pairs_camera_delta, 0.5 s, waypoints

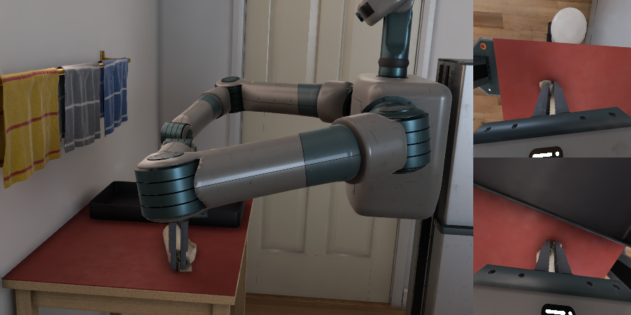R -164 195 1446, -3 97 23, 99 0 14, 11. L -135 245 1232, -3 97 23, -99 0 -13, 10. Base. Camera 539, 3 -97 -23

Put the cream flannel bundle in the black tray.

R: position x=+0 y=+0 z=+0 rotation rx=+0.1 ry=-0.3 rz=+0.2 grip=-5 | L: rotation rx=-0.4 ry=-0.6 rz=+0.3 grip=-5 | base forward=+0 left=+0 turn_left=+0.0
